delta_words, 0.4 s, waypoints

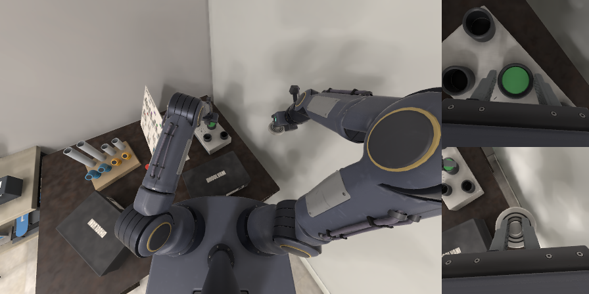R 246 496 409, -6 91 42, 99 0 14, 21. L -64 740 639, 9 91 41, 98 0 -22, 61. Base. Head 0 59. Camera 847, 0 86 52, 100 0 0

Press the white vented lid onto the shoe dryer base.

R left 44 down 28 away 33 ccw 1 close 21 L left 14 up 49 near 22 tipaway 0 close 1 B500500500
